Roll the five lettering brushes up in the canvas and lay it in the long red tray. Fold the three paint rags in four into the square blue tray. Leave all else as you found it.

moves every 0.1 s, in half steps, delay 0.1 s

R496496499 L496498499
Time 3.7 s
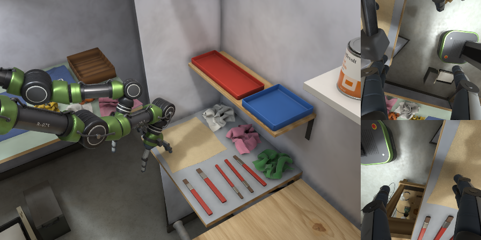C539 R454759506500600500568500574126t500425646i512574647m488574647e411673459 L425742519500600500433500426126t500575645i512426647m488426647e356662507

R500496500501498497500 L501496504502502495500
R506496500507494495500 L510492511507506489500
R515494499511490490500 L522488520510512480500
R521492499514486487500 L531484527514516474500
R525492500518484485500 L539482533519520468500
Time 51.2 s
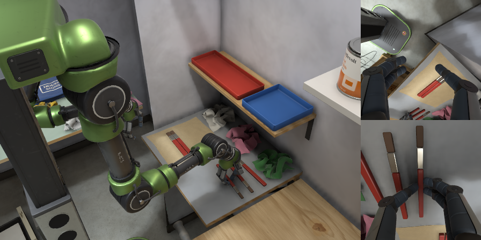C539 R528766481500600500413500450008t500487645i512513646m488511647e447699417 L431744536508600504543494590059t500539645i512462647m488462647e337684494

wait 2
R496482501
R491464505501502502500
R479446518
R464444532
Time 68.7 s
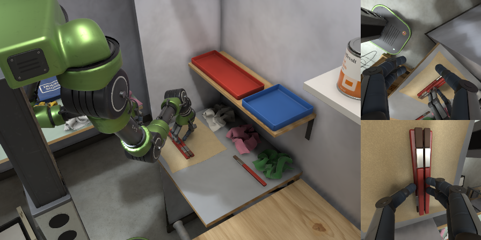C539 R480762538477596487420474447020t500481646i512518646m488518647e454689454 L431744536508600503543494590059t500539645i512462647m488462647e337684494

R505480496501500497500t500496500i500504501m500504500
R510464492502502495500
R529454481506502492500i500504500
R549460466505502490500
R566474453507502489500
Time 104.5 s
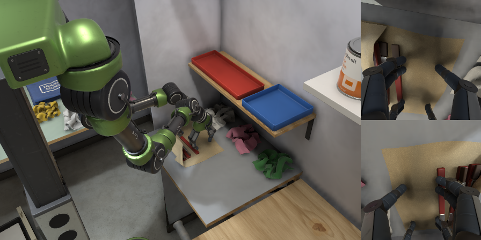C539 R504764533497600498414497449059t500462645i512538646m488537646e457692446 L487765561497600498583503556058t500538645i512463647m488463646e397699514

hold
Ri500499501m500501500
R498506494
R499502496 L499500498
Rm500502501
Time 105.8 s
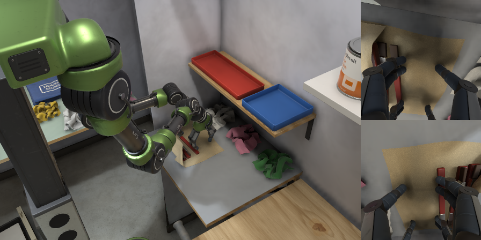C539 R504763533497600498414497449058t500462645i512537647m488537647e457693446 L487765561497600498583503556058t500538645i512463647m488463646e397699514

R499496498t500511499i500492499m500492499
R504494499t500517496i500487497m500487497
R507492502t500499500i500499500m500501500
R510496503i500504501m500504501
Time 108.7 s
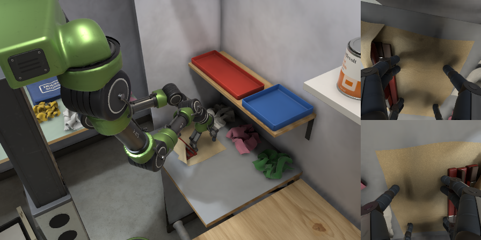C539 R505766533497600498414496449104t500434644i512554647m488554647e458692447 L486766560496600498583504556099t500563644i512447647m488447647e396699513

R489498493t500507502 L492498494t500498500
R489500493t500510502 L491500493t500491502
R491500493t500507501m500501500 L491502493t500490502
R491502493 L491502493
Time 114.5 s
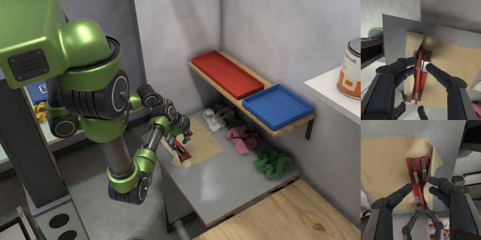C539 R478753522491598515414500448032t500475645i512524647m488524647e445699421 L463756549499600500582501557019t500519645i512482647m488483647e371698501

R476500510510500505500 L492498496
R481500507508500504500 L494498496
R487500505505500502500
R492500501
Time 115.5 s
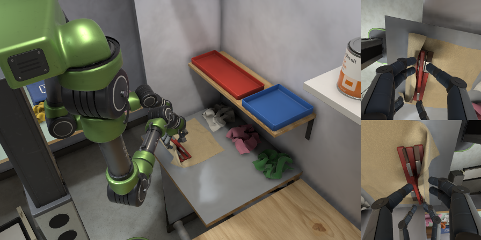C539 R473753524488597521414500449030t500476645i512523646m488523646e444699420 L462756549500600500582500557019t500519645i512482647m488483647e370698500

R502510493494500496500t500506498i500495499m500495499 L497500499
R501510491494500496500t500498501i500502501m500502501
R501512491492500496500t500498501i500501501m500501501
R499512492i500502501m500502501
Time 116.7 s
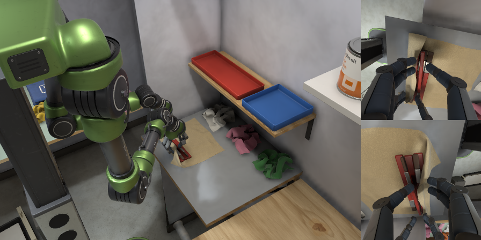C539 R474759522492599513414500449026t500478645i512521647m488521647e444699422 L462756549499600500582500557019t500519645i512482647m488483647e370698500

hold
hold
Rt500504501i500495500m500495500
hold
Rt500504500i500495500m500495500
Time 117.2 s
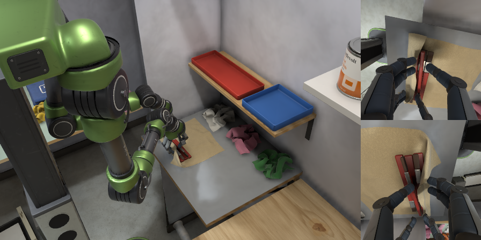C539 R474759522493599513414501449023t500479645i512519647m488519647e444699422 L462756549500600500582500557019t500519645i512482647m488483647e370698500

R499504496498500501500t500506500i500495500m500495500
Rt500505500i500495500m500495500
Rt500504500i500495500m500495500
Rt500504501i500494500m500494500
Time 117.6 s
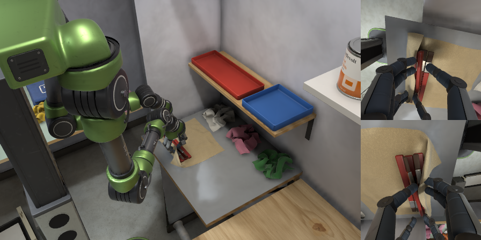C539 R474760522493599512414500449009t500487645i512513647m488513647e445699422 L462756549500600500582500557019t500519645i512482647m488483647e370698500

Rt500504501i500494500m500494500
Rt500504501i500494500m500494500
Rt500505500i500494500m500494500
Rt500506500i500494500m500494500
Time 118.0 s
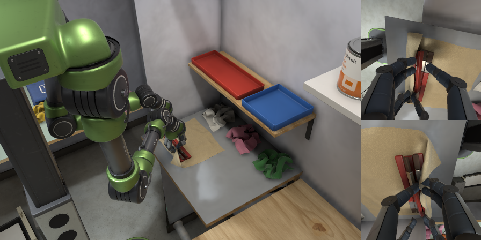C539 R474760522493599512414500449000t500492646i512507647m488507647e445699422 L462756549499600500582500557019t500519645i512482647m488483647e370698500

Rt500506499i500494499m500494499
Rt500506498i500495498m500495498
Rt500513494i500489495m500490495
Rt500518491i500485493m500486493
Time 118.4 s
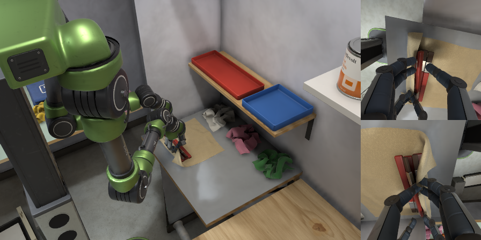C539 R474760522493599512414500449000t500494647i512505648m488504647e445699422 L462756549500600500582500557019t500519645i512482647m488483647e370698500

Rt500519490i500484492m500485493
hold
hold
hold
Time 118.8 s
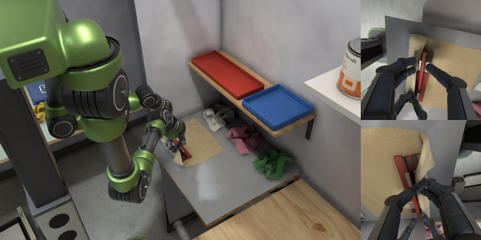C539 R474760522493599512414500449000t500495646i512504647m488503647e445699422 L462756549500600500582500557019t500519645i512482647m488483647e370698500

R497500497
R497502499
hold
R499502498
R499502498
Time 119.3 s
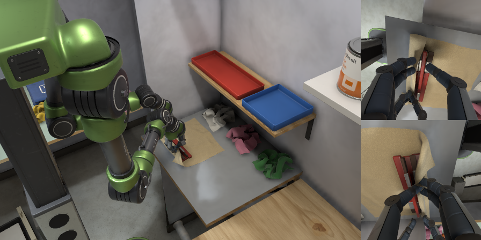C539 R474760522493599512414500449000t500495646i512504647m488503647e445699422 L462756549500600500582500557019t500519645i512482647m488483647e370698500

Rt500515492i500487494m500488494
Rt500514493i500488495m500489495
Rt500515492i500487494m500488494
Rt500517491i500486493m500487493
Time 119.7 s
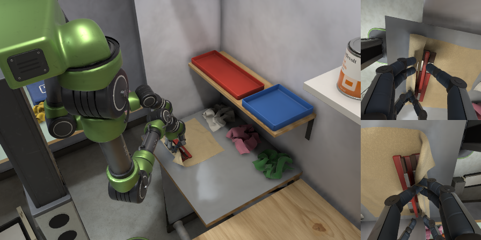C539 R474760522493599512414500449000t500495646i512504648m488503647e445699422 L462756549500600500582500557019t500519645i512482647m488483647e370698500

Ri500485492m500486493
hold
Rt500517490
Ri500485493
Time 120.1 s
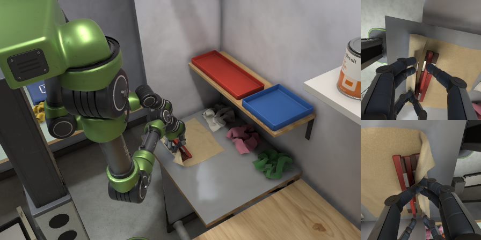C539 R474760522493599512414500449000t500495646i512504647m488503647e445699422 L462756549500600500582500557019t500519645i512482647m488483647e370698500

hold
hold
hold
hold
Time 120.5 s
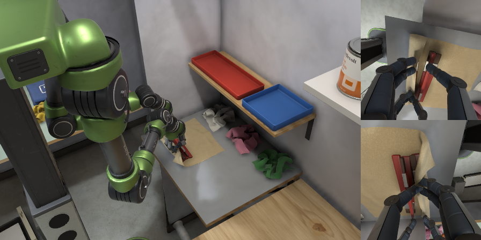C539 R474760522493599512414500449000t500495646i512503647m488503647e445699422 L462756549500600500582500557019t500519645i512482647m488483647e370698500

hold
hold
hold
hold
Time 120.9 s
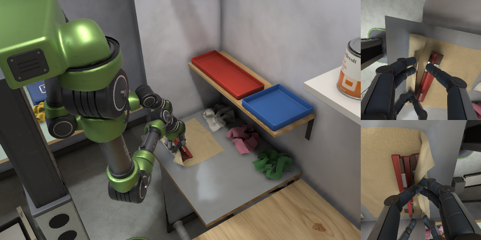C539 R474760522493599512414500449000t500495646i512503647m488503647e445699422 L462756549500600500582500557019t500519645i512482647m488483647e370698500

hold
hold
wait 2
R499496498
R499494498
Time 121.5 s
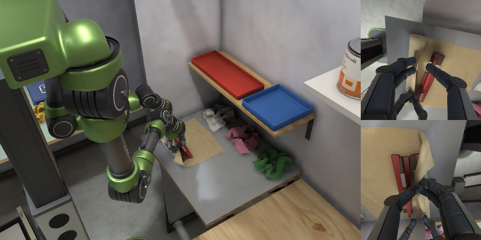C539 R474760522493599512414500449000t500495646i512503647m488503647e445699422 L462756549500600500582500557019t500519645i512482647m488483647e370698500

R499490498
R499486498t500515492i500487494m500488494
R499486498t500511495i500491496m500492496
R499486498t500509496i500492497m500493497
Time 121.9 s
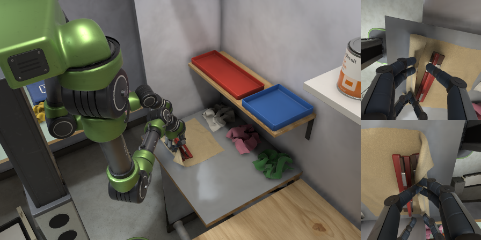C539 R474758522493599512414500449000t500494646i512503647m488503647e445699422 L462756549500600500582500557019t500519645i512482647m488483647e370698500

R499486498
R499488498
hold
R499494498
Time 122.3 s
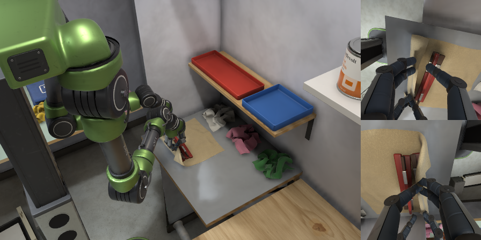C539 R474757522493599512414500449000t500494646i512503647m488503647e445699422 L462756549500600500582500557019t500519645i512482647m488483647e370698500

hold
hold
hold
L507498502
L515500507
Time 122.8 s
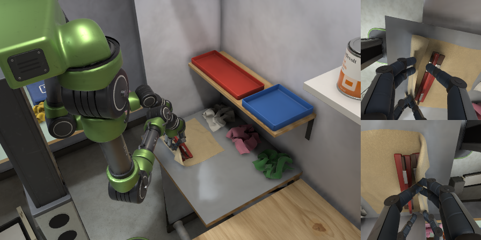C539 R474757522493599512414500449000t500494646i512503647m488503647e445699422 L462756549500600500582500557019t500519645i512482647m488483647e370698501

L525500512
L531500517
L536500519499500498500
L539500520
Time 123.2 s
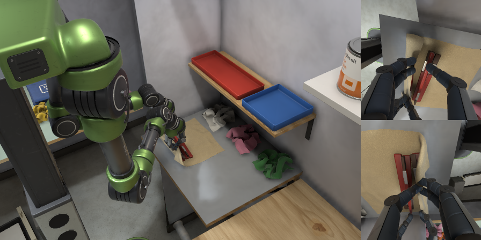C539 R474757522493599512414500449000t500494646i512503647m488503647e445699422 L466756551499600500582500557019t500519645i512482647m488483647e375699503

L540500522
L540500522
L540498522
L539500520502502499500
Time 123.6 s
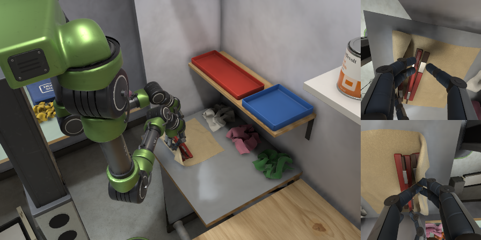C539 R474757522493599512414500449000t500494646i512503647m488503647e445699422 L473757555500600500582500557019t500519645i512482647m488483647e382699506

L539500520
L539504520
L531512517
L526522514
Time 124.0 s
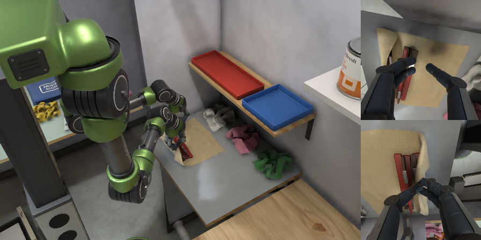C539 R474757522493599512414500449000t500494646i512503647m488503647e444699422 L479757558500600500583500556019t500519645i512482647m488483647e388700509

L515532507
L508534504
L500532500
L499524498
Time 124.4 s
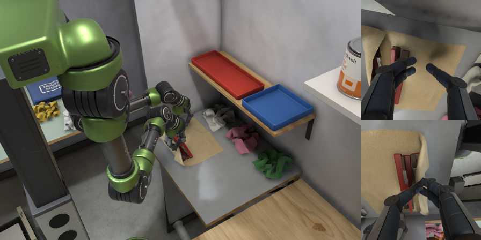C539 R474757522493599512414500449000t500494646i512503647m488503647e444699422 L482762560500600500583500556019t500519645i512482647m488483647e390699510

L499516498
hold
L499502498
hold
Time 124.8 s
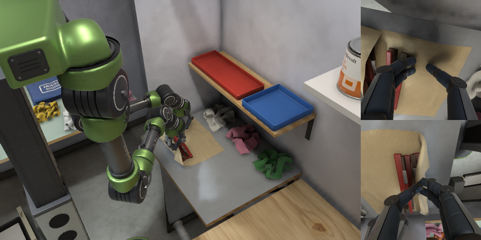C539 R474757522493599512414500449000t500494646i512503647m488503647e444699422 L482765560500600500583499556019t500519645i512482647m488483647e391699511

hold
L497498497
L494498496
L492498494
L489498493
L488500491
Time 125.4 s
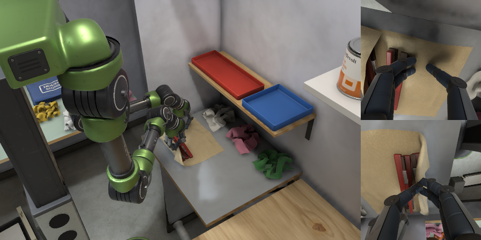C539 R474757522493599512414500449000t500494646i512503647m488503647e445699422 L481765560500600500583499556019t500519645i512482647m488483647e390699510

L488500491
L488500491
L489498493
L489498493
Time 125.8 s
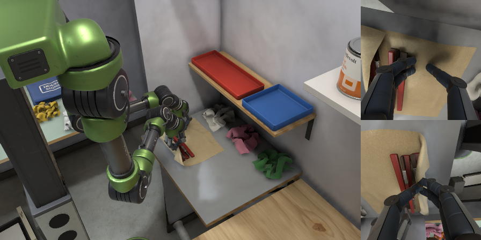C539 R474757522493599512414500449000t500494646i512503647m488503647e444699422 L480765559500600500583499556019t500519645i512482647m488483647e388700509

L488498491498502501500
L488500491
L487500492
L488498491
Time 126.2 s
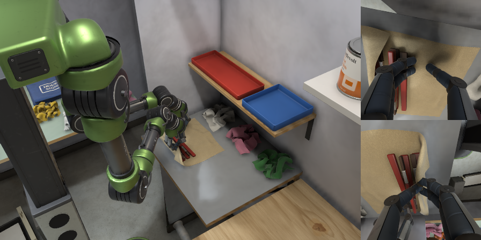C539 R474757522493599512414500449000t500494646i512503647m488503647e444699422 L478765557500600500583500556019t500519645i512482647m488483647e387700508

L488498491
L489498493
L489498493
hold
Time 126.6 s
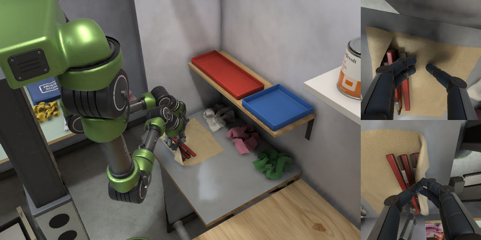C539 R474757522493599512414500449000t500494646i512503647m488503647e444699422 L476765557500600500583500556019t500519645i512482647m488483647e385700508

L494500494
hold
hold
hold
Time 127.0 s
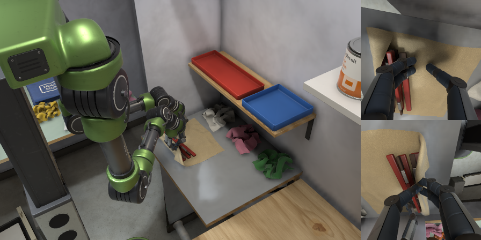C539 R474757522493599512414500449000t500494646i512503647m488503647e445699422 L475765556500600500583500556019t500519645i512482647m488483647e384700507

R500500500 L500498500m500499500
R504498501498500501500 L503496501
R508498504499500503500 L506494504m500498500
R512498504497500503500 L508492506m500499500
R513500506498500505500 L511490507
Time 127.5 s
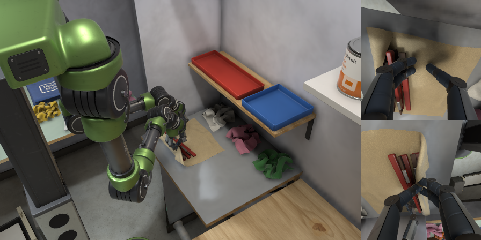C539 R476757523491599511414498449000t500494646i512503647m488503647e445699423 L476764557500600500583500556020t500519645i512482647m488482647e385700508

R513500506 L510488505
R513498506498500505500 L510488505
R513498506498498505500 L510488503
R513500506496496506500 L510486503
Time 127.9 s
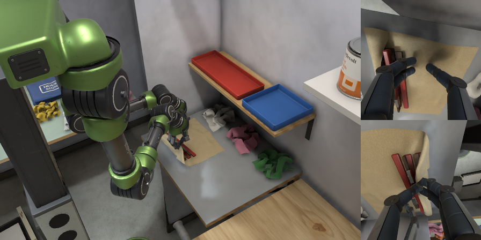C539 R477757524489599510414495448000t500494646i512503647m488503647e446699426 L478763558500600500583500556020t500519645i512482647m488482647e387700509

R515502505496496506500 L508486504
R515504505496496508500 L508486504502500499500
R515504505496496508500 L508486506
R512504504496496508500 L508486504
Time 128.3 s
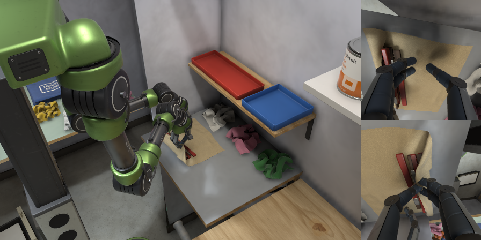C539 R480757525485599507416491447000t500494646i512503647m488503647e448698429 L480761559500600500583500556020t500519645i512482647m488482647e388700509

R513502506496496508500 L510486503
R513504506494496508500 L508486504
R512504504494496508500 L510486503
R513504506496496508500 L508486504
